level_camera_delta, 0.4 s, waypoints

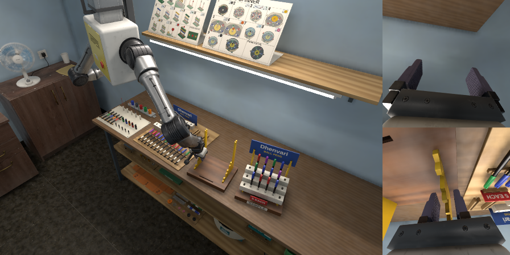R 47 1089 1053, 18 94 29, -85 0 53, 32. L -396 866 1733, 47 70 54, -75 0 66, 94. Base. Camera 1171, -1 63 78, 100 1 0

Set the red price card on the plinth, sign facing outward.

R477448488497486500500 L500500500 B500500500
